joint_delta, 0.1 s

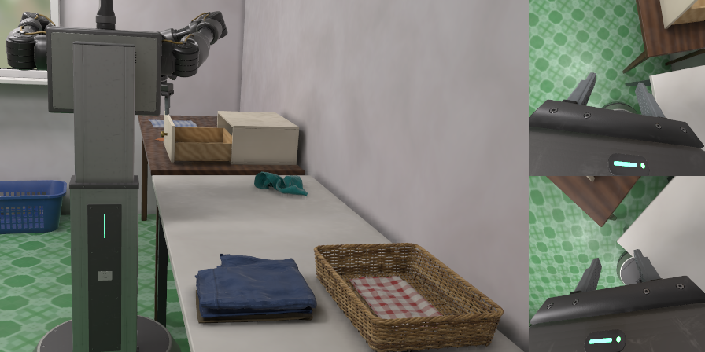R joints 111 27 -115 115 -71 3 30, 506 -210 281, 13 -5 -99, -56 -83 -3, 59. L joints 102 7 -108 123 -71 -31 3, 489 26 260, 49 -20 -85, -37 -93 0, 71. Torso joints 803. Base. Camera -2075 -49 666, 94 -23 -24, -22 -97 6

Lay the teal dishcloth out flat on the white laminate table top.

R500501500502500499501500 L501499500501499500503500 B501500498
